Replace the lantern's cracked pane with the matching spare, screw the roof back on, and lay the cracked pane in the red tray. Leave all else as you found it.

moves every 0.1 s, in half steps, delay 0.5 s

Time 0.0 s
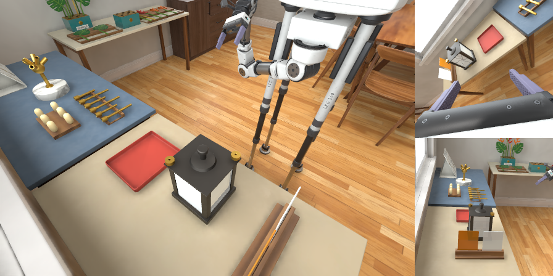C546 R526585472459561432443541571110e563638527

hold
B504498500
B515494500
B530487500
B544481500
B553477500
B556476499
B553477499
B545481500
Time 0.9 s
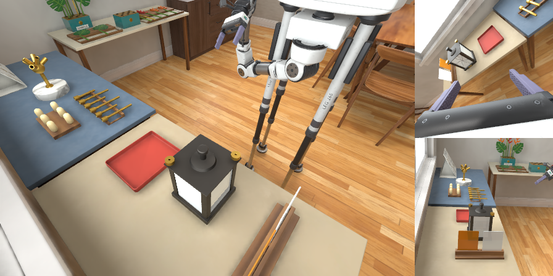C546 R523585471459561432443541571110e561638526

B533486500
B517493500
hold
hold
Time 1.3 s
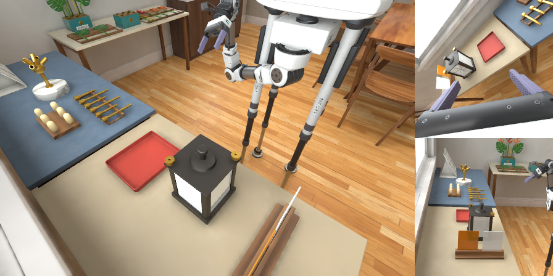C546 R503585460459561432443541571110e543638516

hold
hold
hold
hold
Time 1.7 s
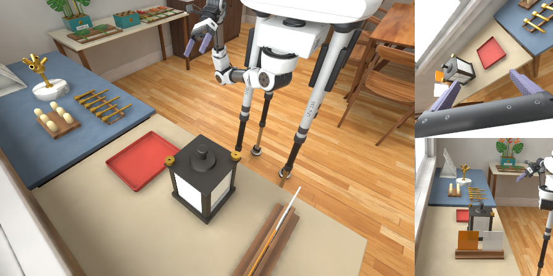C546 R491585453459561432443541571110e529638509

R494482482502504497500e496468512
R488464460509510492460e496422530
R482444432521520486460e477364535
R482436414529528482460
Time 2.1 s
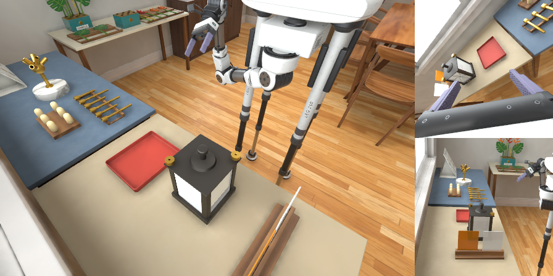C546 R492585454459561432443541571110e530638509

R482436397535534482460
R487442390534536483460e456290468
R495452387526536487466e487298462
R502460384517536488500e499314446
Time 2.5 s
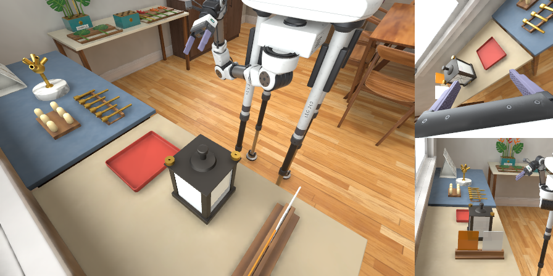C546 R491581449459565436448540575110e529631512

R510474378504534488500e492354433
R516486370493532487500e445414405
R526504365483530486500e416466393
R533518365478530483500e412492389
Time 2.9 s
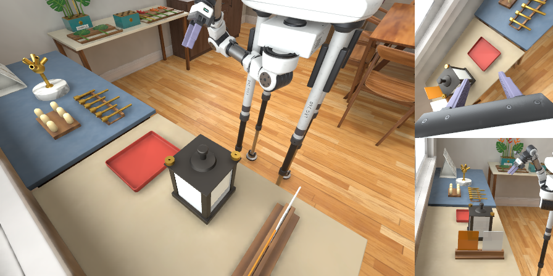C546 R487569429456582464472526592057e520593511

R542532370475530477500e427502396
R550542376476530473500e445496408
R556558384482528468500e463486415
R559568394493528464500e475476416
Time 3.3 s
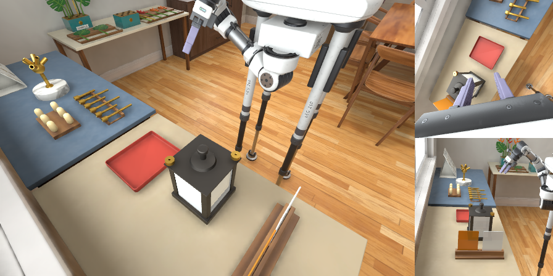C546 R490564404457587476497526597045e516563498

R563576404503530461500e475484403
R565584411514532460500e465502383
R569592419523532462500e469508375
R568594427527530466500e480504380
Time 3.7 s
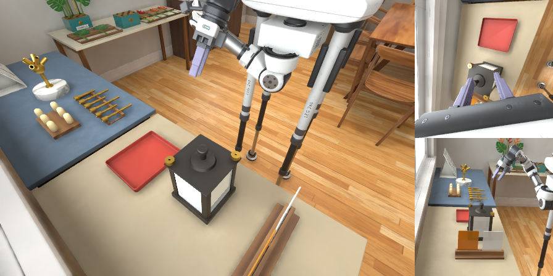C546 R498571379465589470521539590045e501562476

R564590441527528473500
R556582452522524482500
R540562465514518488500
R526540477507510495500
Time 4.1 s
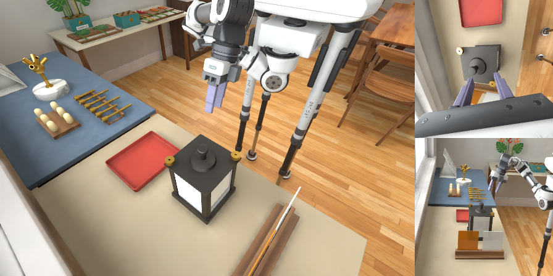C546 R509584362481595477545529584045e496559457

R513520490
R505508497498502499500
R500500500
hold
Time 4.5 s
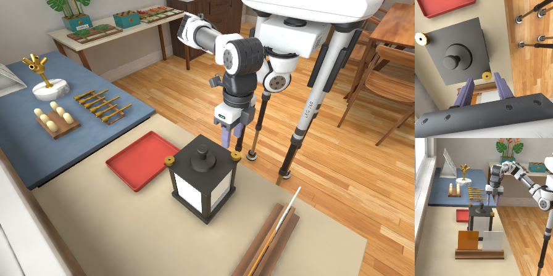C546 R523604348498600499566502575045e493559435

hold
hold
R502522501
R502542504
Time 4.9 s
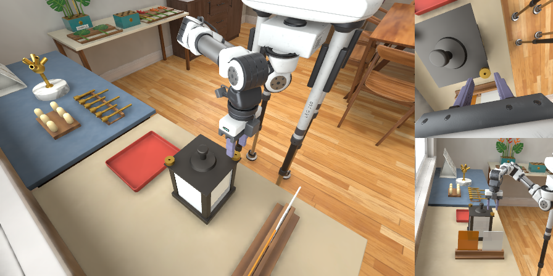C546 R525608346500600500569500573045e493559430

R503554505
R503546502500500500460
R503528502500500500460
R500510500500500500460
hold
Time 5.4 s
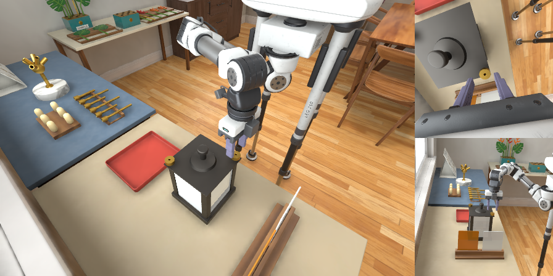C546 R525610346500600500569500573045e493560430

R500500500500500500466
hold
R502500501500492500500
R502500501500450500500e488526496
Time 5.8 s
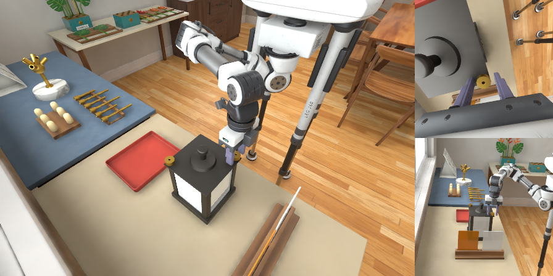C546 R526618347500600500568500573041e492563431

R502500501500406500500
R502500501500378500500
R502500501500372500500e482554484
R502500501500370500500
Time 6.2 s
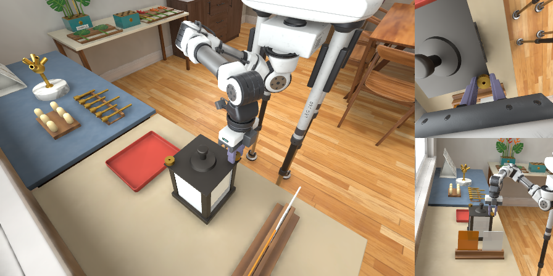C546 R526618347500600500568500573027e491563431

R502500501500370500500
R502500501500370500500e494518495
R502500501500372500500e498504499
R502500501500372500500e500496503
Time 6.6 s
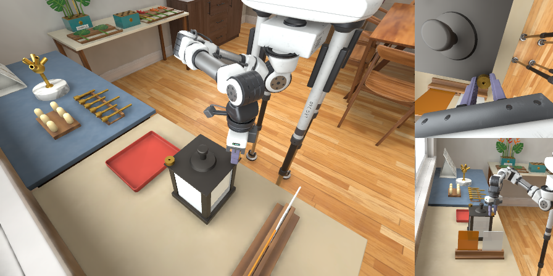C546 R526618347500600500513500599027e489569429

R502500501500370500500e499502502
R500500503500370500500e500496503
R500500503500370500500e499502502
R500500503500372500500e501496506
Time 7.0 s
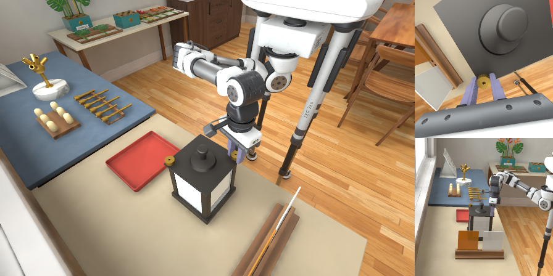C546 R526618347500600500432500573027e487577426

R500500503500372500500
R500500503500372500500e500500503
R500500503500370500500e498506499
R500500503500370500500e502492504
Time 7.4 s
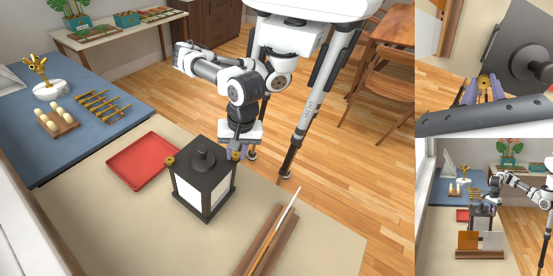C546 R526618347500600500400500495027e487577426

R500500503500370500500e498506499
R500500503500372500500e502494504
R500500503500372500500e498506499
R500500503500372500500e502492504
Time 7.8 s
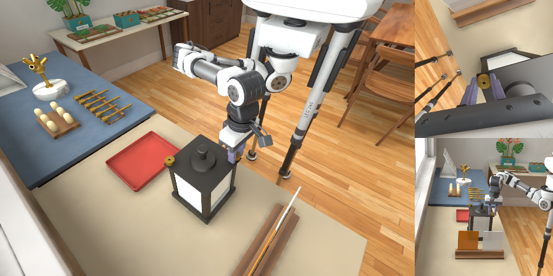C546 R526618347500600500440500420027e487578426

R502500501500370500500e498504499
R502500501500370500500e502492504
R502500501500372500500
R502500501500372500500e495524493
